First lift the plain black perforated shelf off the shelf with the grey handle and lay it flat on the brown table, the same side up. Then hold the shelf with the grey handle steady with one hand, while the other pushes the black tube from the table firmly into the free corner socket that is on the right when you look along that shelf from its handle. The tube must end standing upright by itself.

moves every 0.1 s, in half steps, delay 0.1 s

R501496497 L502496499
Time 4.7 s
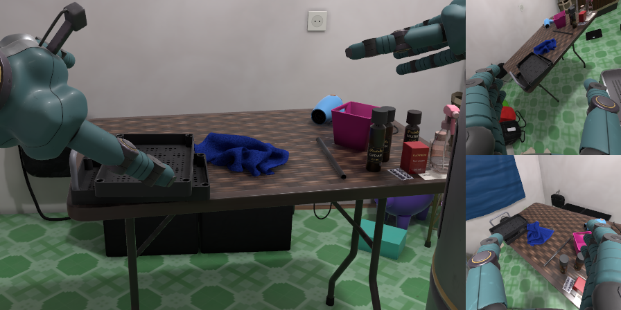C522 R579556534423536552561516578202t500381732i537616735m500616735r463616735e681423519 L455564433530545584576543450202t500620732i537383734m500383734r463383734e460425319

R493500499504496498500t500506500i500494500m500494500r500494500
R481504498508490494500t500511500i500489500m500489500r500489500
R466510499513482491500t500511500i500489500m500489500r500489500 L501498497
R456512497516478487500t500509499i500489499m500489499r500489499
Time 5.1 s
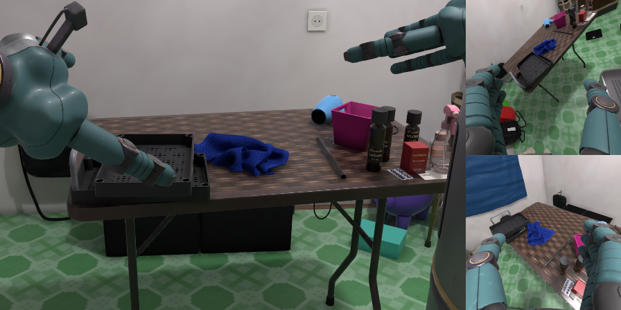C522 R577557534422537550557512581190t500389733i537607735m500607735r463607735e680423519 L455563433530545584576543450202t500620732i537383734m500383734r463383734e460425319

R447514497520474486500t500507499i500489499m500489499r500489499
R443514497521472485500t500506500i500489500m500489500r500489500
R441516498522472482500t500507500i500488500m500488500r500488500
R441516498521472483500t500508500i500487500m500487500r500487500
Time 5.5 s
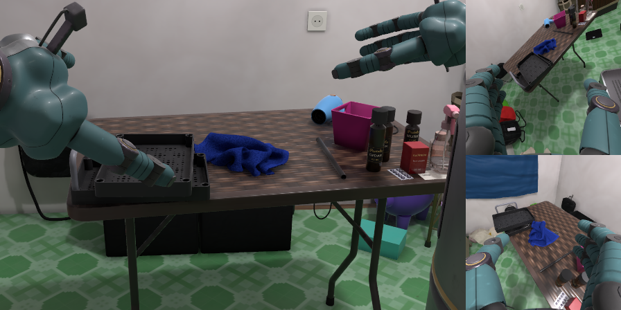C522 R566561534417537540541494591167t500398732i537593734m500593734r463593734e672425523 L455564433530545584576543450202t500620732i537383734m500383734r463383734e460425319

R440514497521472483500t500508500i500488500m500488500r500488500e449492514
R440514497522470482500t500509499i500488500m500488500r500488500e445490512
R440514497522470482500t500509499i500487500m500487500r500488500e443488511
R439514499522472482500t500510500i500488500m500488500r500488500e440486510
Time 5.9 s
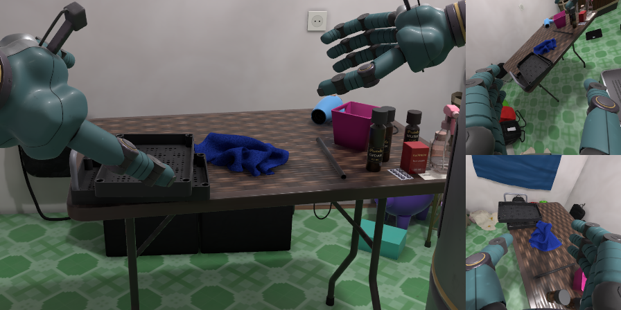C522 R553565533414541529520475595141t500409732i537577734m500577734r463577734e662424527 L455564433530545584576543450202t500620732i537383734m500383734r463383734e460425319

R438514498521472483500t500511500i500488500m500488500r500488500
R440514497522472482500t500512500i500488500m500488500r500488500
R441514498522472482500t500512500i500488500m500488500r500488500
R440514497522472482500t500512500i500488500m500488500r500488500
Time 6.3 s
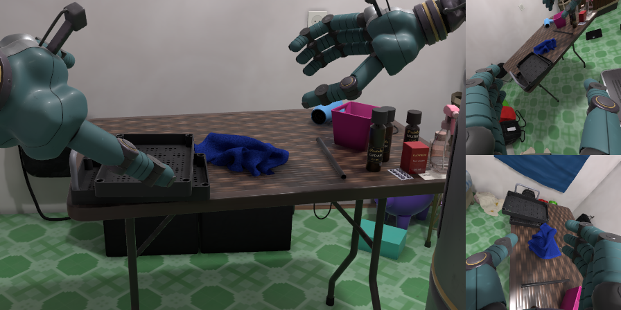C522 R540569532414547518497459591113t500421732i537562734m500562734r463562734e651422529 L455564433530545584576543450202t500620732i537383734m500383734r463383734e460425319

R438514498522472482500t500511500i500488500m500488500r500488500
R438514498522472482500t500512500i500488500m500488500r500488500
R438514498522472482500t500512500i500488500m500488500r500488500
R438512498522472482500t500512500i500488500m500488500r500488500e435486495
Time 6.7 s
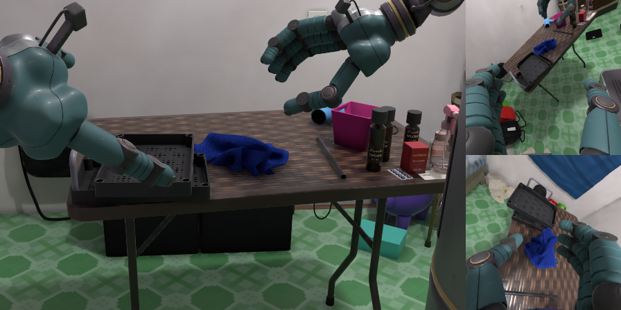C522 R528573532417555509474447581085t500435732i537547734m500547735r463548735e637420529 L455564433530545584576543450202t500620732i537383734m500383734r463383734e460425319

R438512498524472481500t500512500i500488500m500488500r500488500e434488493
R438512498524472481500t500512500i500495500m500495500r500495500
R438512498522472482500t500512500i500495500m500495500r500495500
R438514498522472482500t500512500r500497500
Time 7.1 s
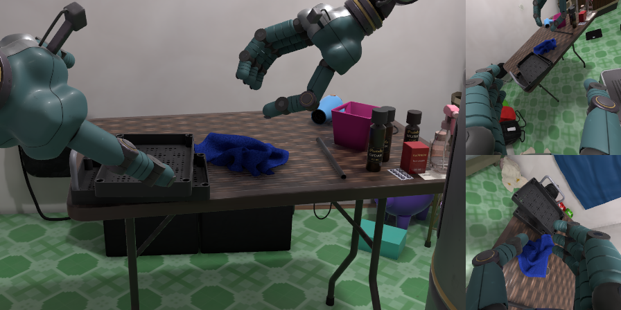C522 R515577531423564501451440563059t500449732i537536734m500536734r463536734e625417528 L455564433530545584576543450202t500620732i537383734m500383734r463383734e460425318

R440514497523472484500t500512500
R437514496525472483500t500501500r500499500
R437514496525474483500t500509498i500494499m500494499r500494499e425498484
R436512497525474483500t500503500i500499500m500499500r500499500e420498480
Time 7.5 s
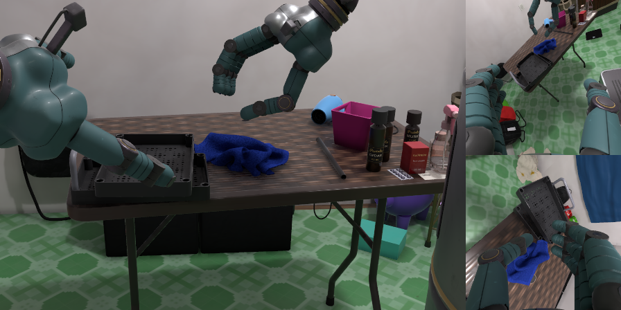C522 R502581530431572496433438541046t500458732i537533734m500533734r463533734e611416526 L455564433530545584576543450202t500620732i537383734m500383734r463383734e460425318

R440514497523474484500t500505500i500501500m500501500r500501500e407496471
R437512496523472484500t500504499i500499500m500499500r500499500e399494464
R442512496521474485500t500514496i500494498m500494498r500493498e400496461
R446514496521476485500t500502500i500499500m500499500r500499500e403500459
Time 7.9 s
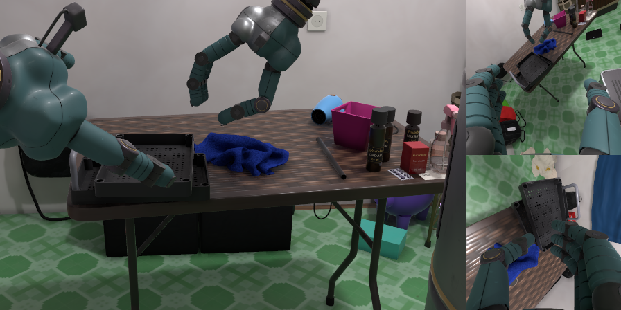C522 R490585530440580495421441516038t500465731i537531734m500531734r463531734e595416521 L455564433530545584576543450202t500620732i537383734m500383734r463383734e460425318

R456520497518480487500t500497502i500503501m500503501r500503501e408506459
R462526499517484489500e418516465
R473532500512490492500t500497501
R487536500507496496500 L503496501
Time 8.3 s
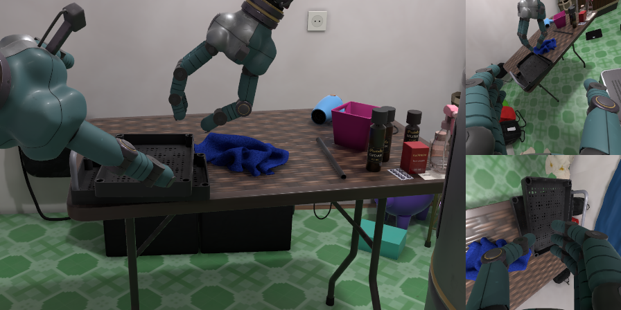C522 R481591529447585497415447498038t500465732i537532735m500532735r463532735e577417514 L455564433530545584576543450202t500620732i537383734m500383734r463383734e460424318

R499528503i500501500m500501500r500501500
R503512501501500502500
hold
hold
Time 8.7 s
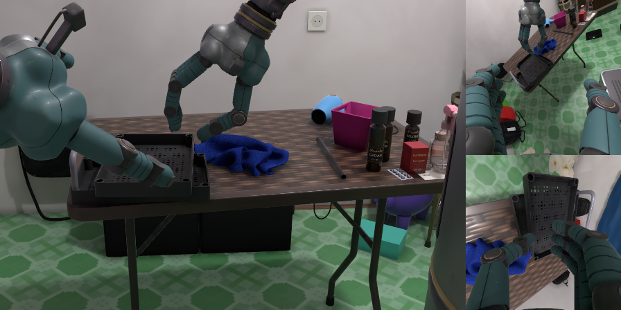C522 R479596529449586498414448496039t500465732i537532735m500532735r463533735e573421514 L455564433530545584576543450202t500620732i537383734m500383734r463383734e460424318

hold
hold
hold
R506496499
R508496498
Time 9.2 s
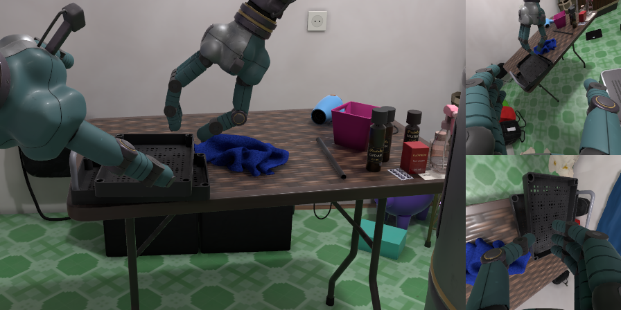C522 R479596529448586498414448496040t500465732i537533735m500533735r463533735e573421514 L455564433530545584576543450202t500620732i537383734m500383734r463383734e460425318

R508496498
hold
hold
R504510496t500502500i500498500m500498500r500498500e482514496
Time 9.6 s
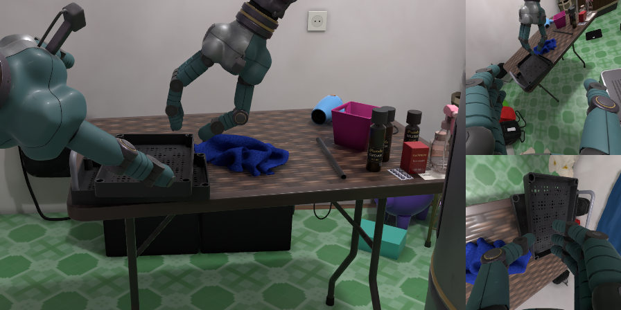C522 R480595529448586498414448496040t500465732i537533735m500533735r463533735e574421514 L455564433530545584576543450202t500620732i537383734m500383734r463383734e460425318

R504522494t500505500i500495500m500495500r500495500e470518490
R504534491i500495500m500495500r500495500e460526487
R503536492t500505500i500495500m500495500r500495500e461530488
R504540491t500505500i500495500m500495500r500495500e465534493
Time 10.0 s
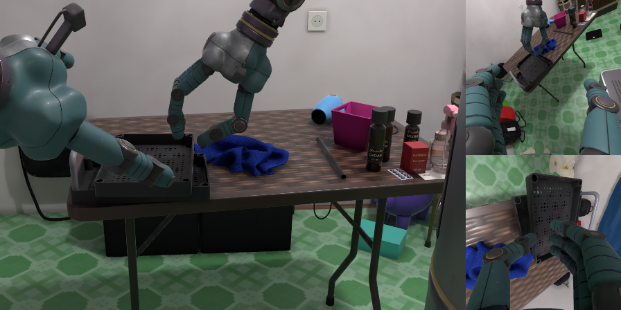C522 R480601528448586497414448496031t500469732i537528735m500528735r463528735e570423513 L455564433530545584576543450202t500620732i537383734m500383734r463383734e460425318

R504538494t500504499i500498499m500498499r500498499e460534487
R503536496t500501500i500498500m500498500r500498500e454532480
R503532496t500502500m500498500e461532484
R503526501502500499500t500507498i500496499m500496499r500496499e474528493
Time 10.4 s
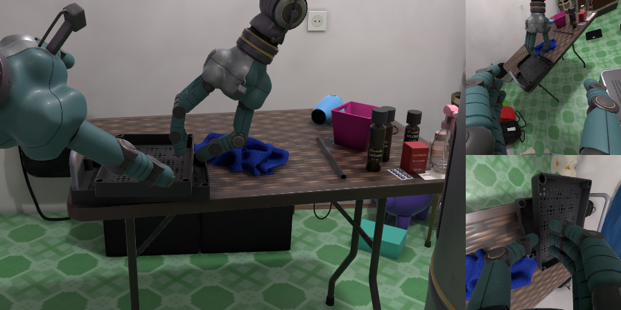C522 R481609527448586497415448496024t500473731i537525734m500525734r463525734e562429510 L455564433530545584576543450202t500620732i537383734m500383734r463383734e460425318

R503522501t500504500i500496500m500496500r500496500e484528499
R504516503t500503500i500496500m500496500r500496500e489522501
R504512498t500499501i500501501m500501501r500501501e492520502
R502504499t500505498i500498499m500498499r500498499e496512502
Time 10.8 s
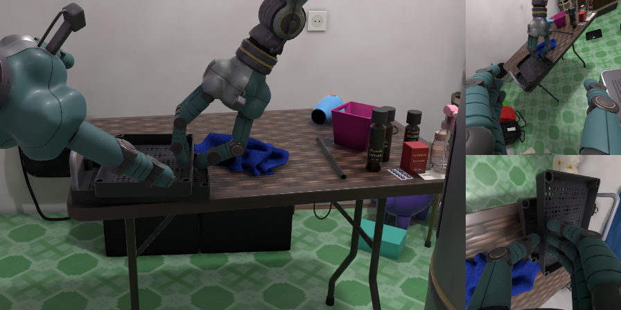C522 R481614527449586497414449495015t500477731i537521734m500520734r463521734e559433509 L455564433530545584576543450202t500620732i537383734m500383734r463383734e460425318

Rt500499500i500499500m500500501r500499500e499510503
Rt500505498i500496499m500497499r500497499
Rt500506498i500496499m500496499r500496499
Rt500499501i500499500m500498500r500499500
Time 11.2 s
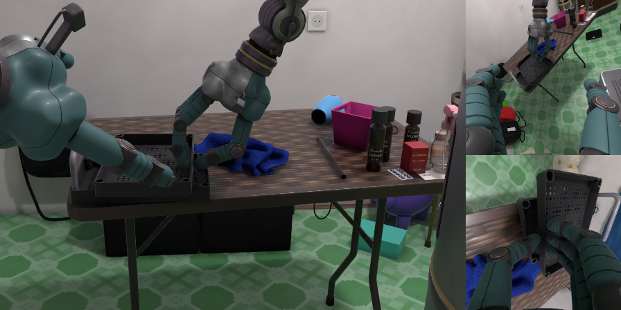C522 R480614527449586498414449495011t500480730i537519734m500519734r463519734e558434509 L455564433530545584576543450202t500620732i537383734m500383734r463383734e460425318

Rt500500502i500497501m500497501r500497501
Rm500497501
Rt500502501i500496500m500495500r500496500
Rt500504501i500495500m500495500r500495500
Rt500504500i500495500m500495500r500495500
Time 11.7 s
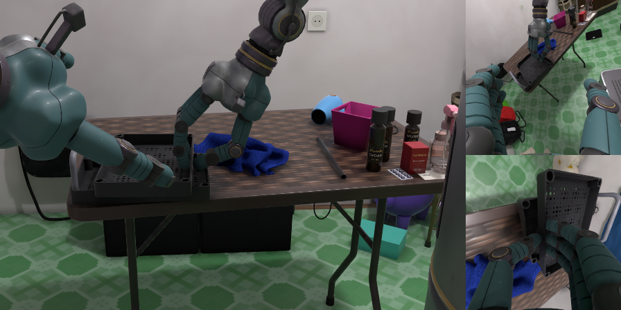C522 R480614527449586498414449495006t500481732i537515734m500515735r463516734e558434509 L455564433530545584576543450202t500620732i537383734m500383734r463383734e460425318

Rt500501500i500499500m500499500r500499500
Rt500506497i500498498m500496498r500498498
Rt500512494i500495497m500493496r500495497
Rt500516493i500492497m500491496r500492497
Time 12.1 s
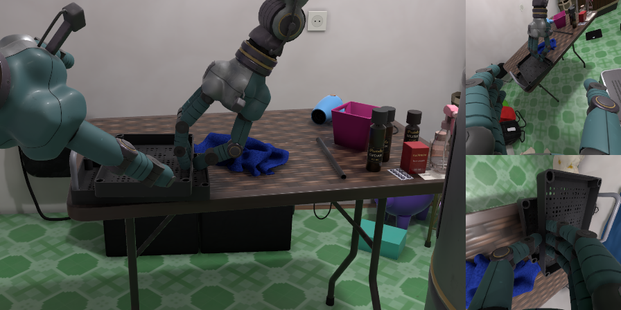C522 R480614527449586498414449495002t500482732i537513734m500513735r463514734e558434509 L455564433530545584576543450202t500620732i537383734m500383734r463383734e460425318

hold
R504494500
R504492500i500493497
R503488501r500493497
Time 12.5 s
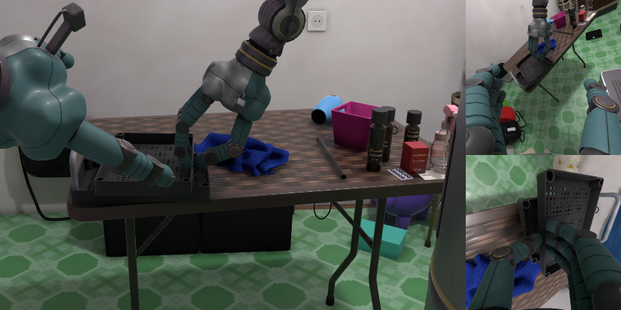C522 R481614527449586498414449496001t500483731i537512734m500512734r463513734e558434509 L455564433530545584576543450202t500620732i537383734m500383734r463383734e460425318

R502480499
R502472499
R504464498
R502464499
